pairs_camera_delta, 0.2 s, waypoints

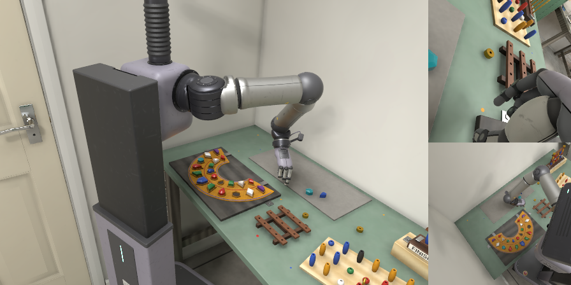R 258 134 1212, -2 87 49, 6 49 -87, 22, tips 12 15 104, 12 64 105, 5 36 62, -8 33 55. Base. Camera 1527, 1 -87 -49

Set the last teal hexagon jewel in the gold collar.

position x=+79 y=+11 z=-3 rotation rx=-0.1 ry=-5.9 rz=-3.8 grip=+1 thumb thumb_x=+0 thumb_y=+0 thumb_z=+0 index index_x=+0 index_y=+0 index_z=+0 middle middle_x=+0 middle_y=+0 middle_z=+0 ring ring_x=+0 ring_y=+0 ring_z=+0 | base forward=+0 left=+0 turn_left=+0.0
